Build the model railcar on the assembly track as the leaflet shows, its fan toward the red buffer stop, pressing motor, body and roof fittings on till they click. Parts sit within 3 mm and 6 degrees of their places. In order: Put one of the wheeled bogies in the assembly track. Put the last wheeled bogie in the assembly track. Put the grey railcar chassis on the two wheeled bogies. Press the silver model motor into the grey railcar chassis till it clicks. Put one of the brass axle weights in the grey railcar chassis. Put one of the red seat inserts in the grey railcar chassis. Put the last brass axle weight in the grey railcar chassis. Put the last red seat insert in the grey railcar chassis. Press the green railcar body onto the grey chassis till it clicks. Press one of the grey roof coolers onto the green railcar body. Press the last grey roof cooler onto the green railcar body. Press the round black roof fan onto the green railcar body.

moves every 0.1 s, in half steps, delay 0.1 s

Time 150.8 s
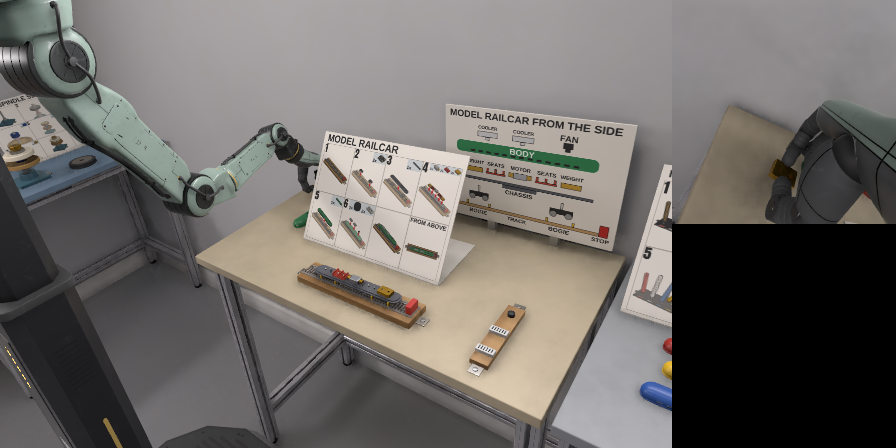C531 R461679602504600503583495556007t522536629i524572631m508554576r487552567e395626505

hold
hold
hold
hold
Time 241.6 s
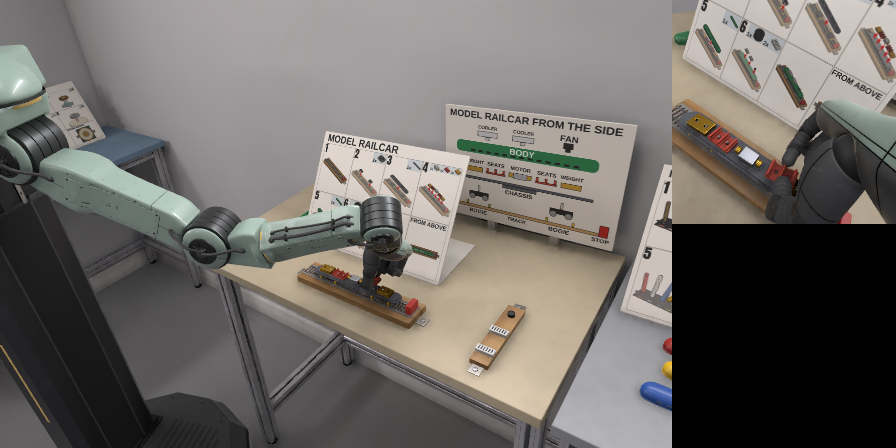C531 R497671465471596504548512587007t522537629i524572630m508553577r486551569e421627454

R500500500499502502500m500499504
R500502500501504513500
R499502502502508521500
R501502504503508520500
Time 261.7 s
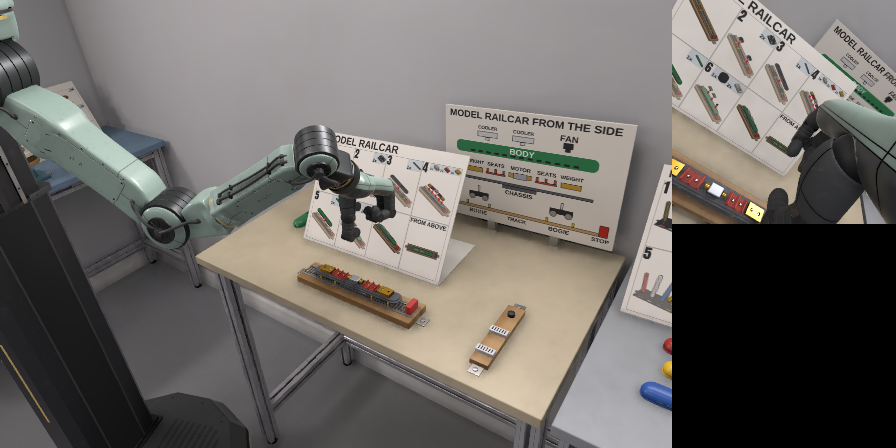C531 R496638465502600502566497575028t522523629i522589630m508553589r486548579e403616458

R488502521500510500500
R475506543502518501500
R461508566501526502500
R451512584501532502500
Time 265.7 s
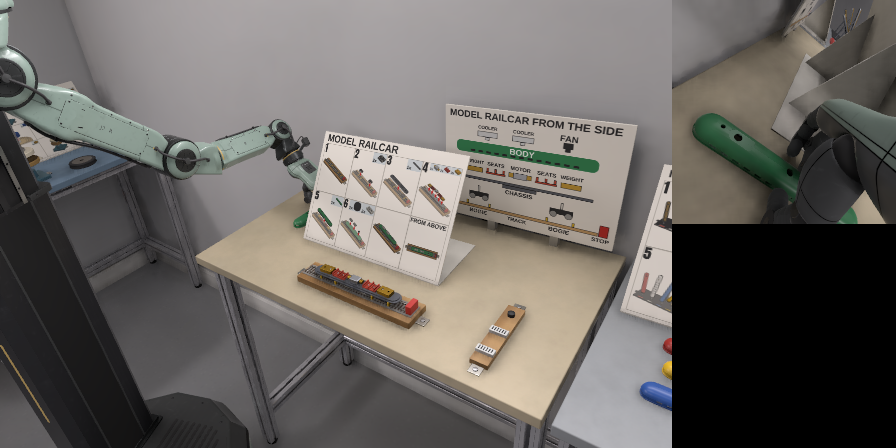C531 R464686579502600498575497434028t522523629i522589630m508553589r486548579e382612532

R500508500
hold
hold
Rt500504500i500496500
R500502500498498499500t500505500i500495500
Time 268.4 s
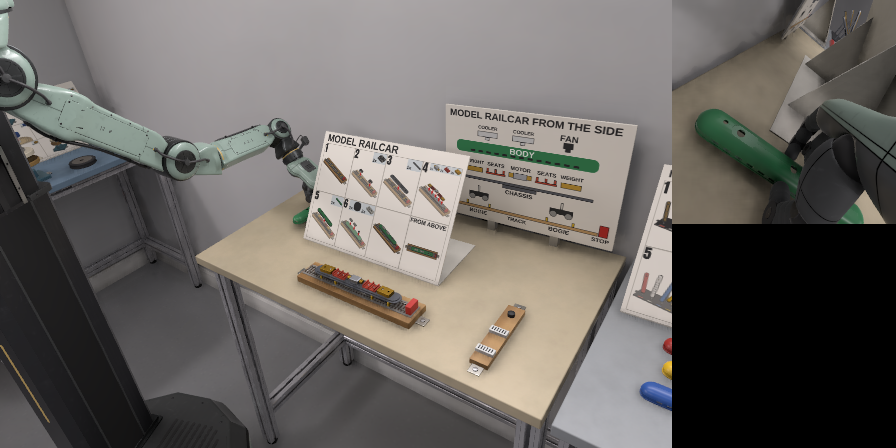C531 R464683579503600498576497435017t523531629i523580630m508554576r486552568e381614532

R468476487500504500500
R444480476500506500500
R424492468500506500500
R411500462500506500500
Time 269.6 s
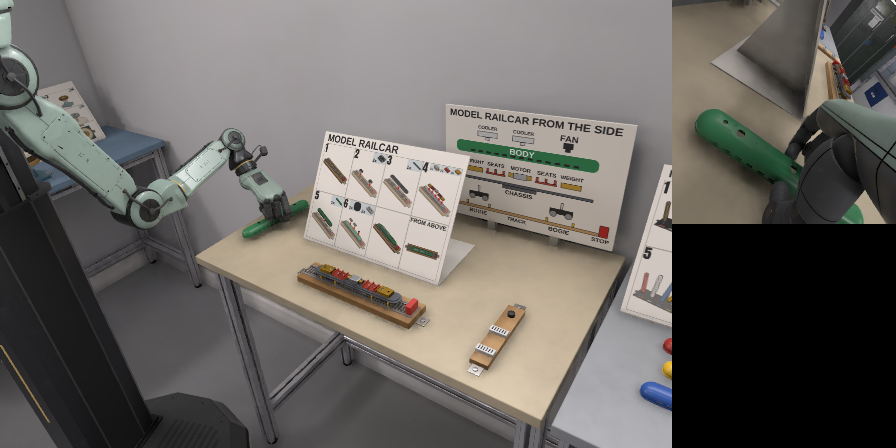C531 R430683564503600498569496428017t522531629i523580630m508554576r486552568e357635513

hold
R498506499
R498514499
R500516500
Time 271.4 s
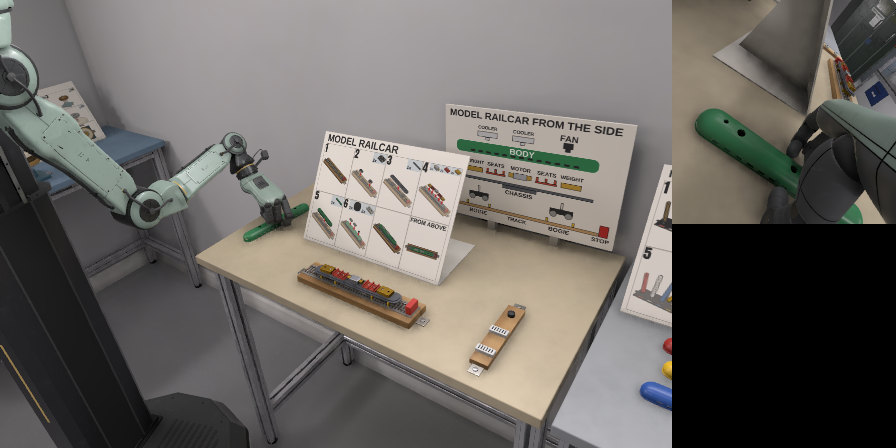C531 R430686564503600498569497428029t522522629i522588630m508552583r486551573e357635513

R501496498t500498500i500501500m500500507r500499506
R501476498i500501500r500498505
R500456500500496500500t500501500m500501503r500498504
R500460500500484500500t500502500
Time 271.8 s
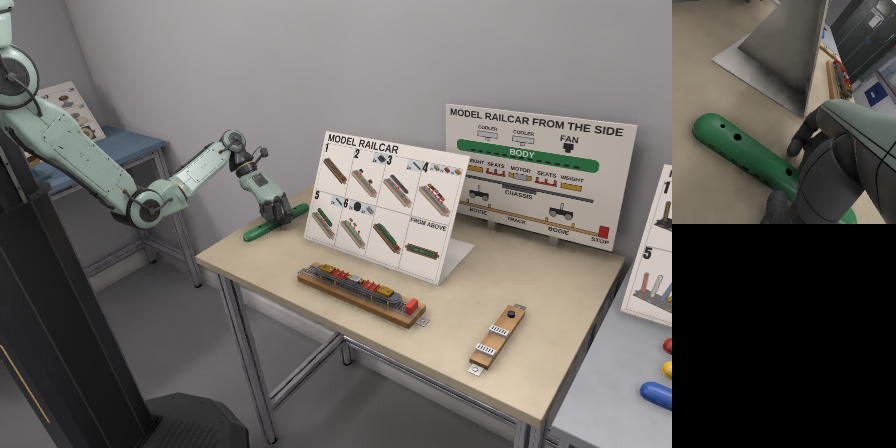C531 R430681564503600498570497429030t522521629i522589630m508553589r486549579e357635513

R501476498498472499500t500502500m500500501
R501488498498464499500
R502494499500462500500t500501500
R501496498500464500500
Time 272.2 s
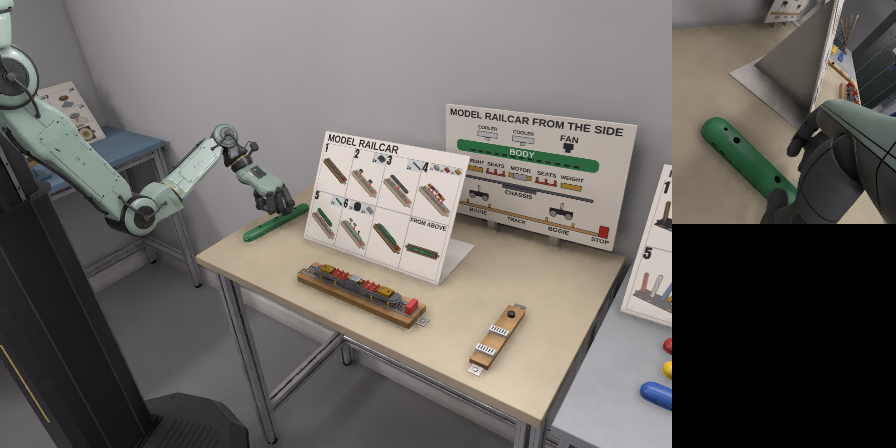C531 R430678564503600498586496449028t522523629i522589630m508553590r486548579e354638507

R501496498500464500500
R501498498502464501500
R501498498502464501500
R502498499501464498500
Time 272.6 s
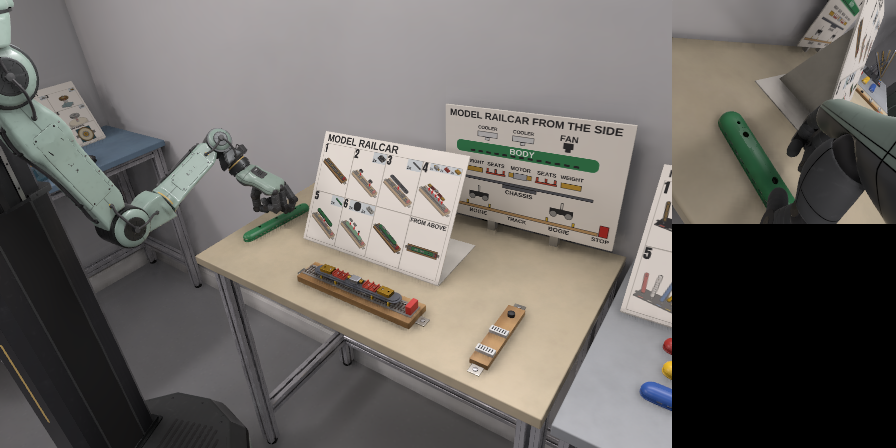C531 R431677564503600499597497478028t522524629i522589630m508553590r486548579e350641500

R502498499501464498500
R500500500502464501500
R500500500502464501500
R501500498500464500500
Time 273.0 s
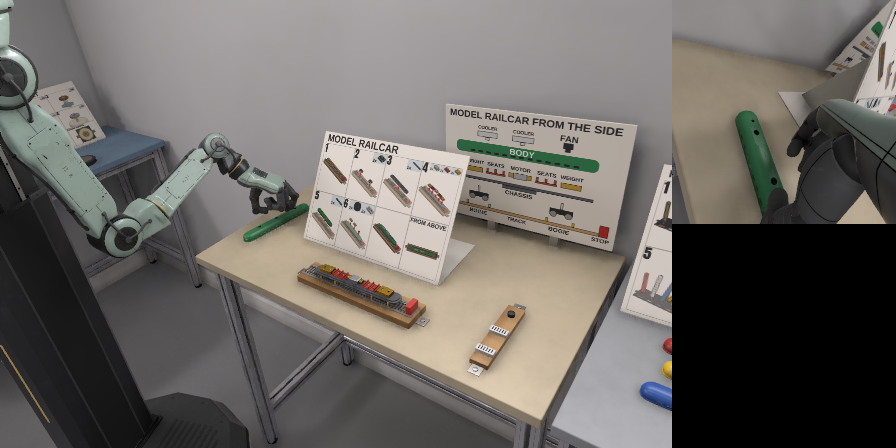C531 R431677564503600500600497502028t522524629i522589630m508553590r486548579e347642494

R502498499500464500500
R501498498502464501500
R501500498502464499500
R500500500501464498500
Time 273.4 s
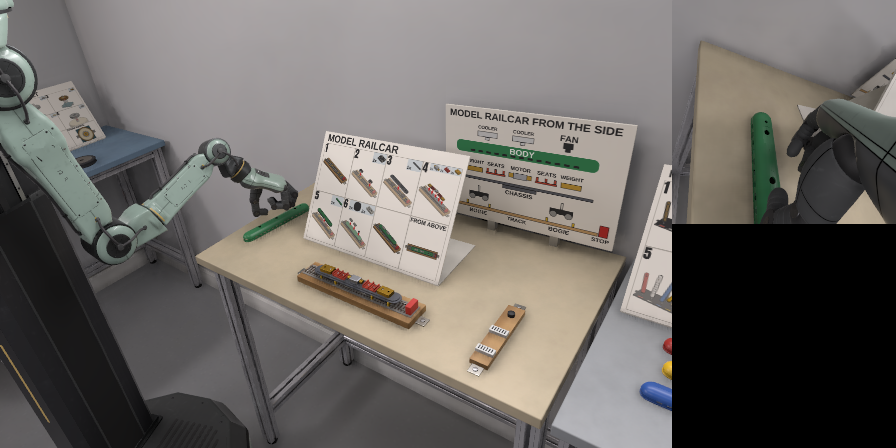C531 R431676564503600501595497530028t522524629i522589630m508553590r486548579e345643489

R500500500500464500500
R502498499502464501500
R502498499502464501500
R500500500500464500500
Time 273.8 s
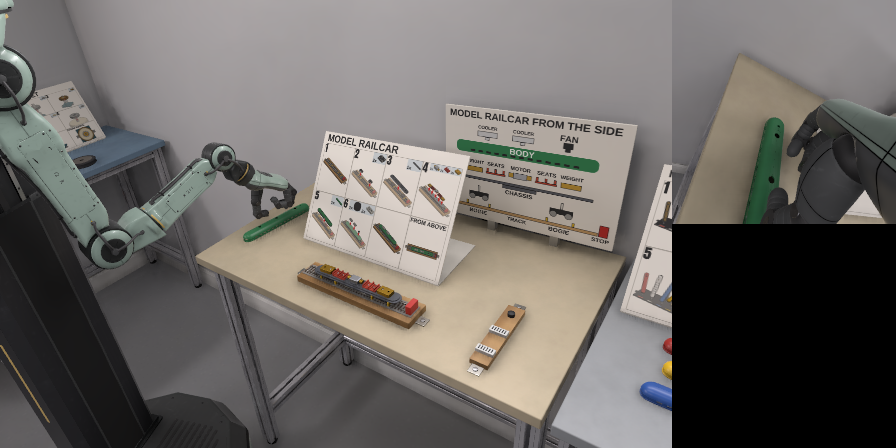C531 R431676564503600502583496556028t522524629i522589630m508553590r486548579e346644487

R500500500500464500500
R502500499500464500500
R502498501500464500500
R500498500502464501500
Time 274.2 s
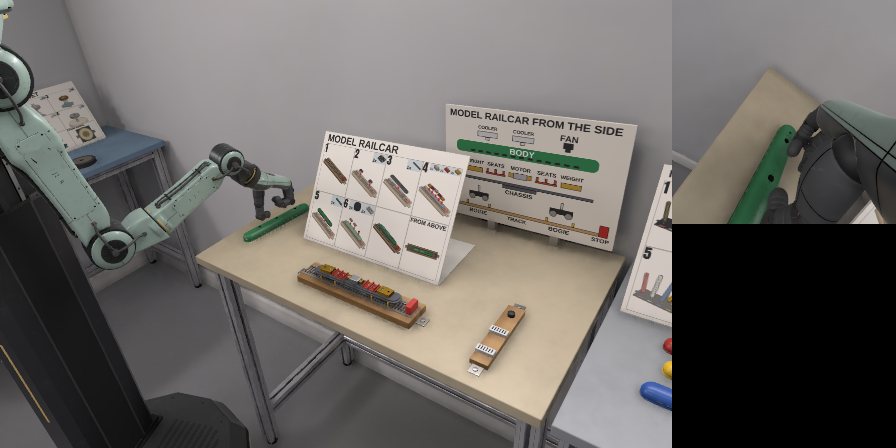C531 R431676564503600502564496577028t522524629i522589630m508553590r486548579e348643487

R500500500501464502500
R501500498499464502500
R502498501500464500500
R500500500500464500500
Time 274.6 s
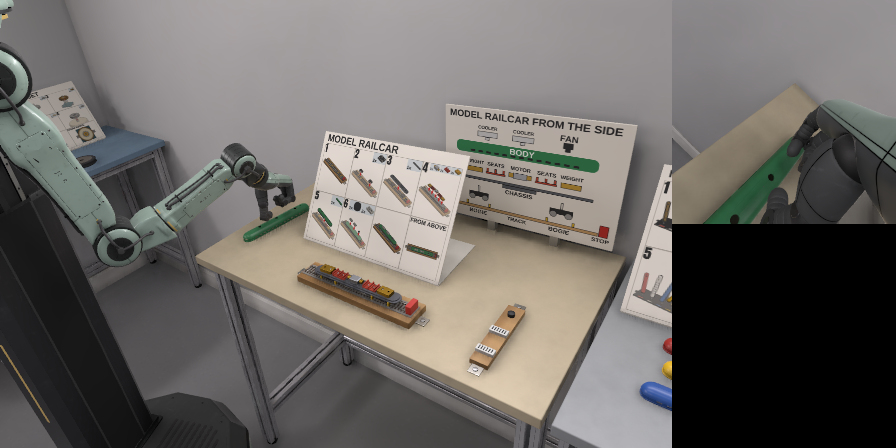C531 R432676564502600503540496591028t522524629i522589630m508553590r486548579e353642488

R500500500499464502500
R500498500499464502500
R500498500500464500500
R502500501500464500500
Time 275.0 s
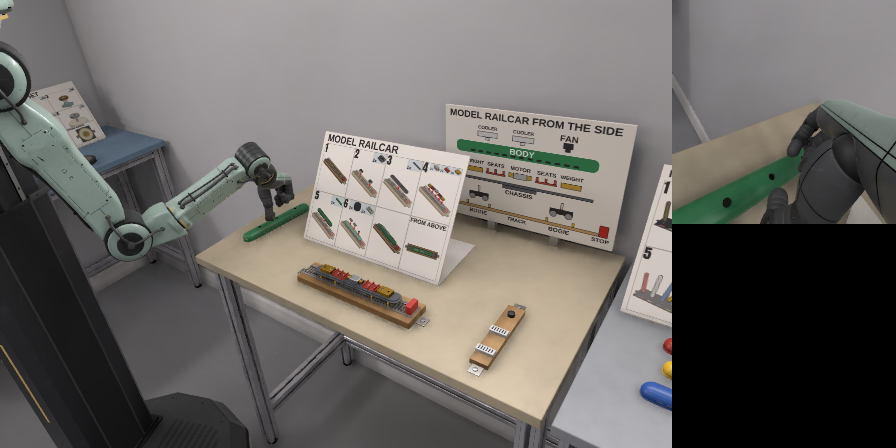C531 R431676564501600503513497599028t522524629i522589630m508553590r486548579e359640490

R500500500499464502500
R500498500499464502500
R501498498500464500500
R501500498500464500500
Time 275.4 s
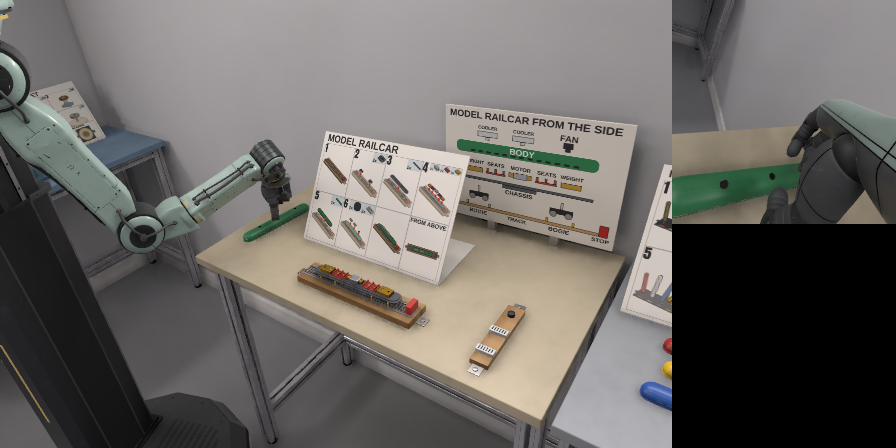C531 R431676564500600503485497599028t522524629i522589630m508553590r486548579e367638493

R500500500499464502500
R499500502499464502500
R500500500500464500500
R498500499500464500500
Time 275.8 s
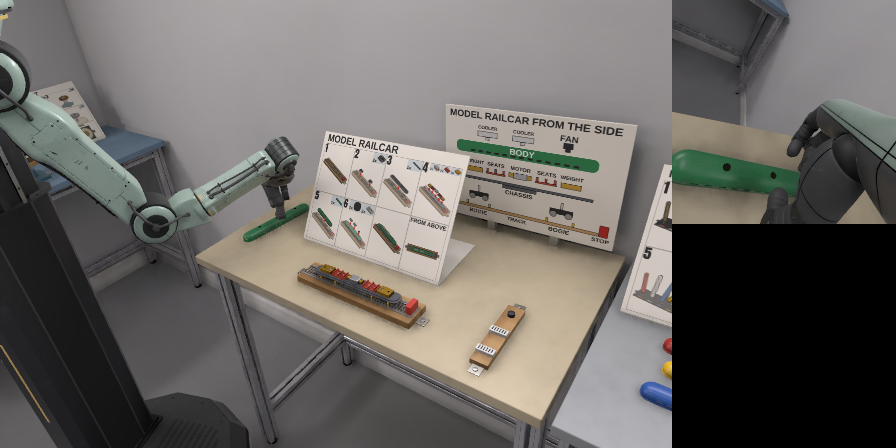C531 R431676564499600503458497591028t522524629i522589630m508553590r486548579e374634497

R498500499499464502500
R500502500499468502500
R500504500500472500500
R498506499500478500500
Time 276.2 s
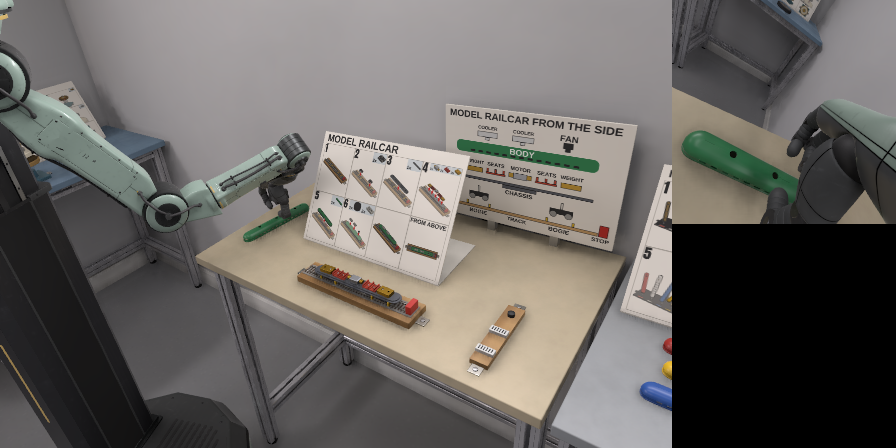C531 R431676564498600503437496577028t522524629i522589630m508553590r486548579e381630501

R500506500500484500500
hold
hold
hold
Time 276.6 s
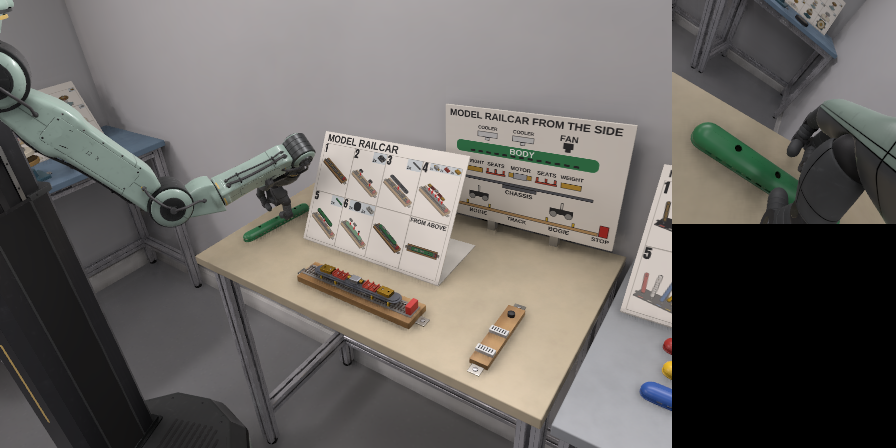C531 R431677564497600503431496573028t522524629i522589630m508553590r486548579e382628502

R495514503498500499500
R492530506
R493534504
R498530501
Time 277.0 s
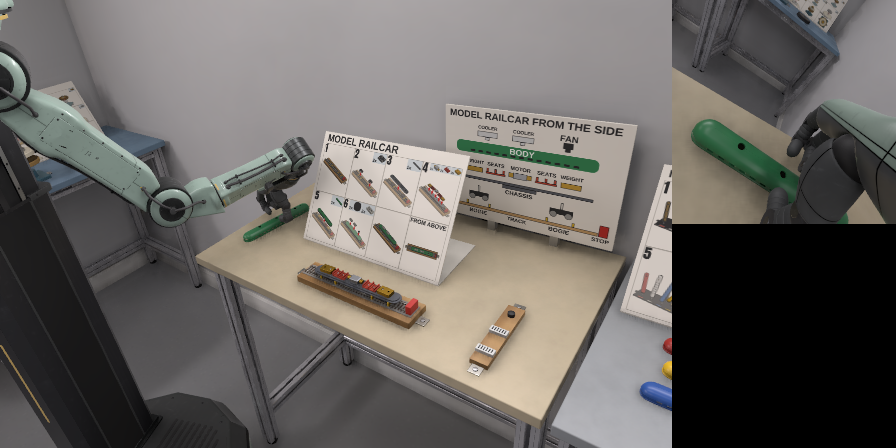C531 R430682565498600502431497573028t522524629i522589630m508553590r486548579e381629503

R498524499
R500516500
R500510500
hold
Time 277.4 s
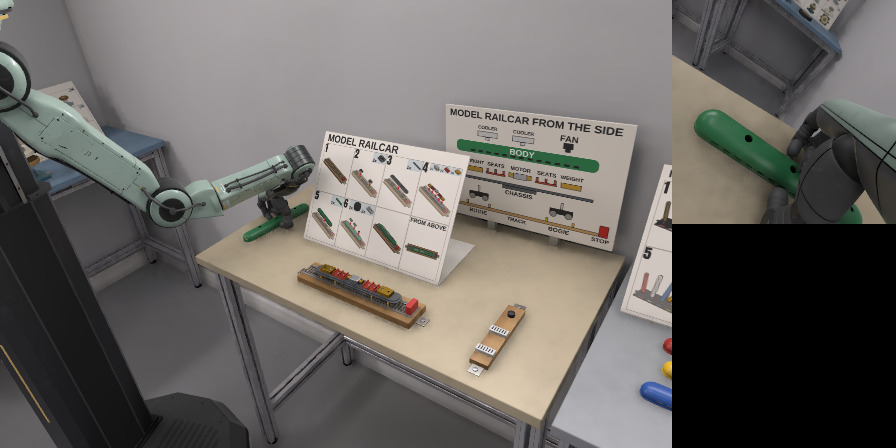C531 R430686565498600502431497573028t522524629i522589630m508553590r486548579e381629503

hold
R500500500500498500500t500502500i500498500
Rt500505500i501495500
Rt500505500
Rt500504500i501495500
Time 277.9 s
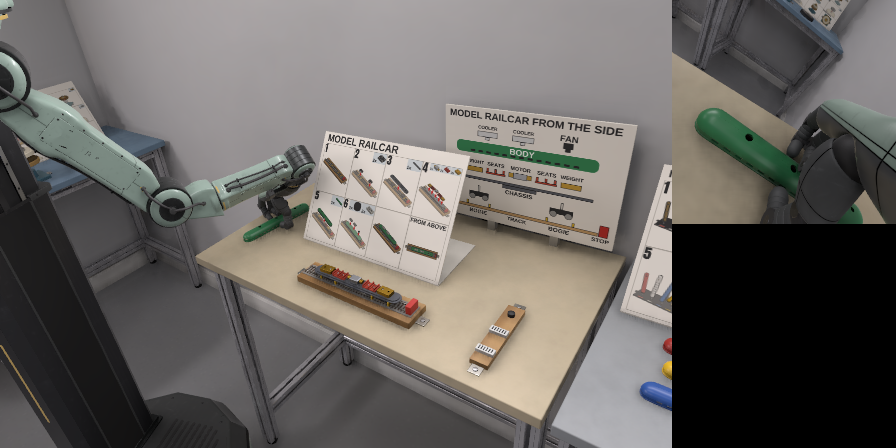C531 R430686565498600502431497572023t522527629i523585630m508553590r486548579e381629503

Rt500503500i500495500
Ri500495500
Rt500498500i499500500
Rt500502499i500497498m500500498r500500499
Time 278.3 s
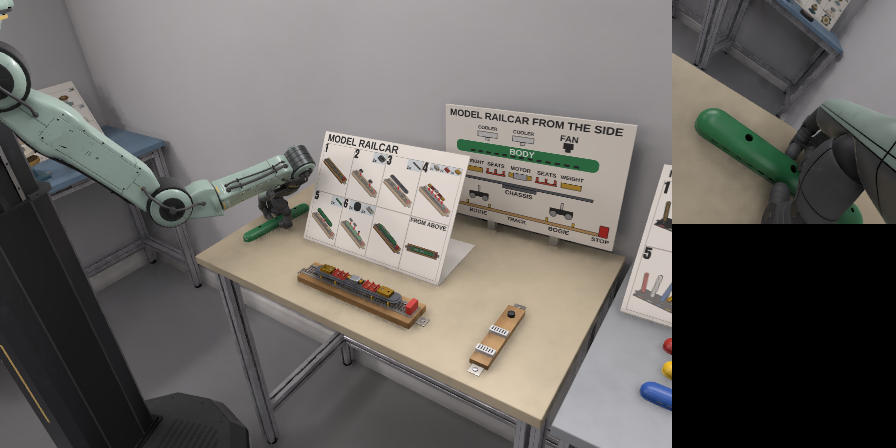C531 R430686565498600502431497572019t522529629i523581630m508553589r486548579e381629503

Rt500506498i501493497m500499496r500500496
Rt501510497i502490496
Rm500500496r500500496
Rt501510497i502489496m500500496r500500497
R498498499m500500496r500500497
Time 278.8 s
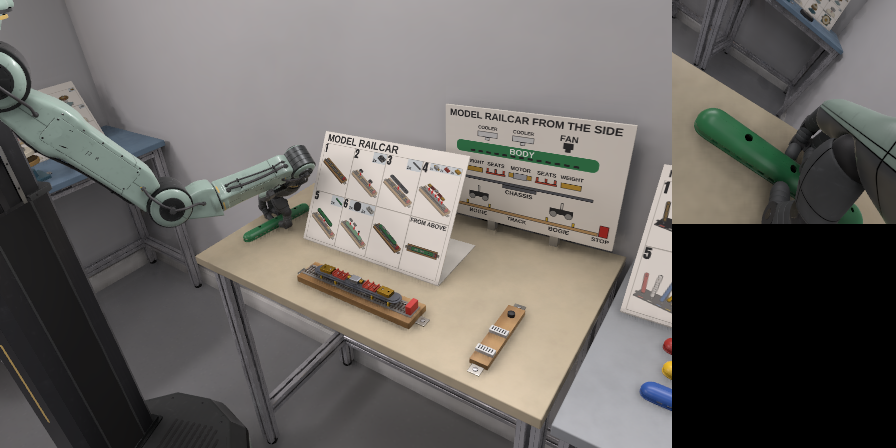C531 R430686565498600502431497572017t523531629i523580630m508552584r486548574e381629503

R498496499m500500496r500501497
R500494500t501510496m500500496r500501497
R500490500
R500486500m500501497r500501497
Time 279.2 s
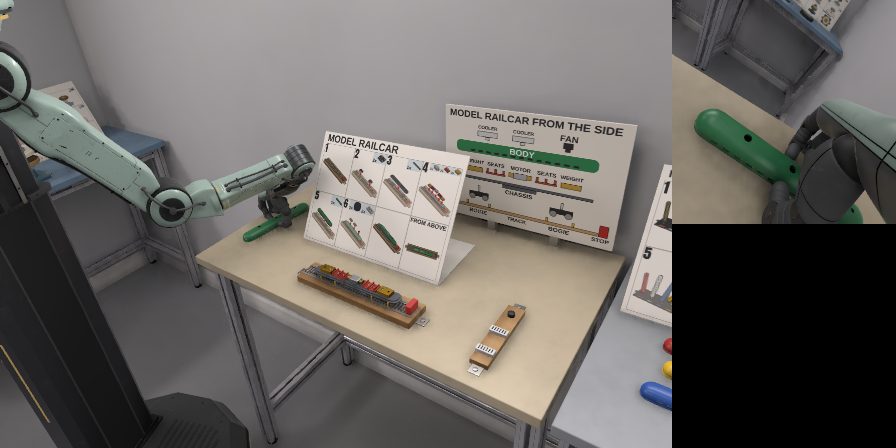C531 R430685565498600502431497572016t523531629i523580630m508552579r486549571e381629503

R500484500
R500488500
Rm500501498r500502499
hold
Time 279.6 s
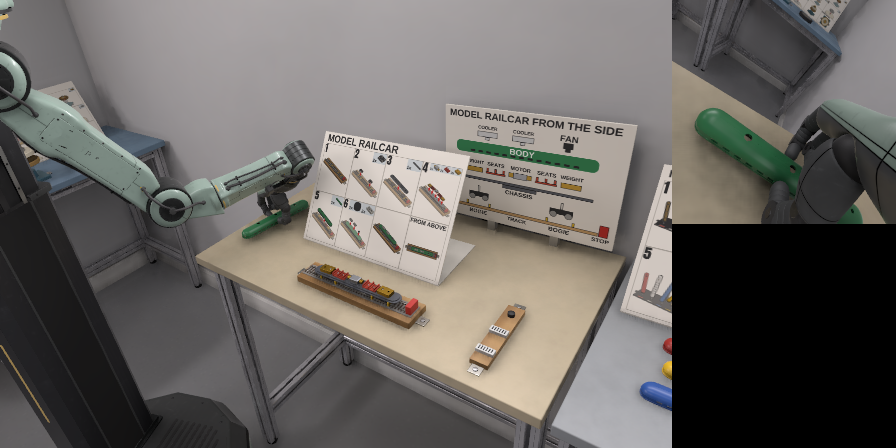C531 R430683565498600502431497572017t523531629i523580630m508554576r486551568e381629503

hold
R492480483501506498500
R485464465503514497500
R480462446503520497500
R477466433503524497500
